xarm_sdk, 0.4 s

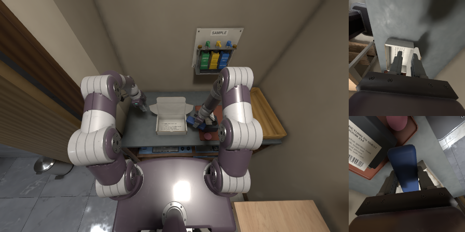R 431 -174 982, 10 13 -99, -84 55 -2, 54. L 503 189 1074, 2 -20 -98, 100 -2 2, 26. Base. Camera 13 -2 1706, 55 -1 -83, -2 -100 0
right.set_servo_cartesian([430.6, -174.4, 982.2, -179.1, 9.6, -122.9])
right.set_gripper_position(492)
left.set_servo_cartesian([503.4, 188.8, 1074.1, 178.8, 11.4, 88.5])
left.set_gripper_position(236)
base.move(0.0, 0.0, 0.0)

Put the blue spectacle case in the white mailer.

right.set_servo_cartesian([441.7, -51.6, 969.7, -179.6, 9.8, -95.1])
right.set_gripper_position(439)
left.set_servo_cartesian([504.1, 189.1, 1073.7, 178.8, 11.4, 88.5])
base.move(-0.1, -0.1, 0.0)
